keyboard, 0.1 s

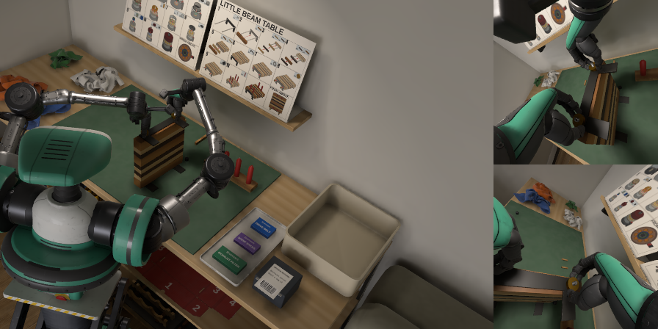R -110 1146 1497, 0 100 0, -48 0 88, 20, tips 15 29 124, 24 65 125, 6 64 125, -9 40 60, -21 40 54. L -206 1146 1381, 0 100 0, 6 0 -100, 21, tips 15 -28 124, 23 -64 125, 6 -64 125, -10 -40 60, -21 -40 54. Base. Camera 2232, 9 67 74, 99 -14 0

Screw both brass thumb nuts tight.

R> e12 x15 ring 0 1 -2 little 0 0 -1 L> a1 e12 x15 ring 0 0 -1 little 0 -1 -1
